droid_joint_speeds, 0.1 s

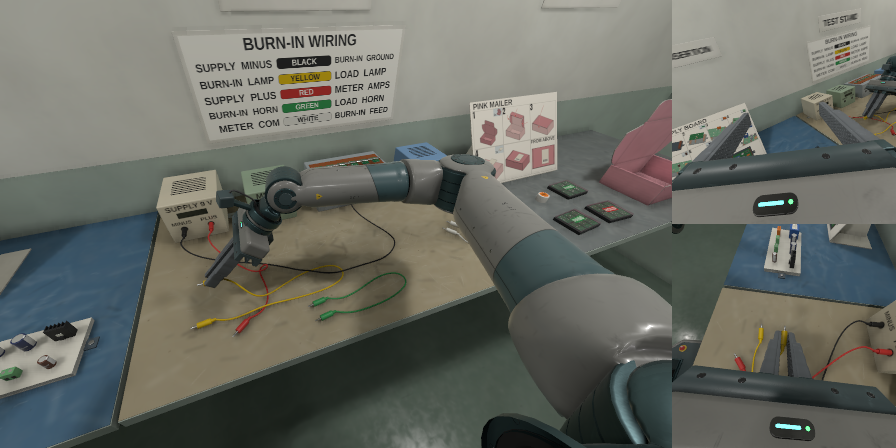R joints 81 30 -87 108 -90 48 -11, 568 80 83, 4 69 -72, 100 -6 0, 12. L joints 6 43 65 127 -83 84 -19, 442 521 327, 91 -41 -7, -41 -90 -11, 128. Torso joints 627. Base. Head -22 40. Camera 133 -29 542, 71 -29 -65, -37 -93 0

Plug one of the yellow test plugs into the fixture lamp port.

[0.08, 0.48, -0.10, 0.34, -0.53, -0.09, 0.85, 1.00, 0.01, 0.02, 0.00, -0.01, 0.01, 0.00, 0.01, 0.00, -0.007, 0.000, 0.000, 0.00, 0.00, 0.00]
